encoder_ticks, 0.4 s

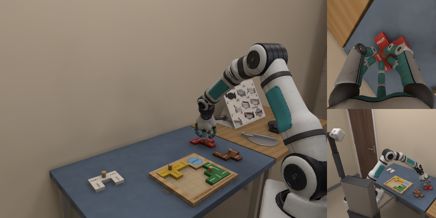R joints 44 33 96 -33 31 -82, 490 -515 57, 9 -48 -87, 46 80 -39, 31, tips 0 -23 146, 22 -8 147, 14 19 147, -13 19 147, -22 -7 146. Torso joints 621. Base. Camera 177 674 561, 42 -86 -29, -90 -44 3
2550,2428,3135,1670,2400,1112,31,0,-23,146,22,-8,147,14,19,147,-13,19,147,-22,-7,146,621,0,0,2048

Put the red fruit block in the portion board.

2550,2446,3140,1648,2380,1138,31,0,-23,146,22,-7,147,14,19,147,-13,19,147,-22,-7,146,621,0,0,2048
